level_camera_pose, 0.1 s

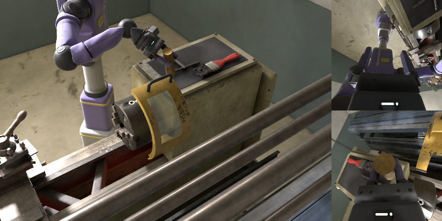R 25 676 971, 82 47 -33, -49 27 -83, 32. L -24 536 1293, 0 100 0, -18 0 -98, 68. Camera 2093, 1 68 73, 100 -1 0
R506669493582547467451527417032 L494634573500600500482500402068

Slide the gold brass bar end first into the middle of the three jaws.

R496669487581548466445539426000 L494634574500600500482500402068
